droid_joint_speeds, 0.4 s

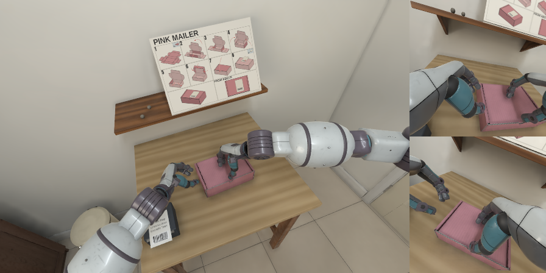R joints 99 45 -80 114 49 -66 72, 715 -50 875, -9 23 -97, 99 9 -7, 60, tips 22 22 153, 29 98 155, 7 107 153. L joints 73 55 -55 118 42 -46 88, 727 101 897, 12 -69 -71, -98 -18 1, 40, tips 21 -28 153, 30 -89 155, 6 -89 155. Torso joints 410. Base. Camera 293 122 1551, 68 -16 -71, -33 -94 -11

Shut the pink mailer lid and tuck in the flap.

[0.01, 0.01, 0.01, 0.03, -0.07, 0.00, 0.02, 0.47, 0.000, -0.023, 0.001, 0.000, 0.012, 0.000, -0.001, -0.004, 0.001, 0.00, 0.00, 0.00, 0.00, 0.00, 0.00, 0.00, 0.67, 0.000, 0.000, 0.000, 0.000, 0.000, 0.000, 0.000, 0.000, 0.000, 0.001, 0.000, 0.000, 0.000]
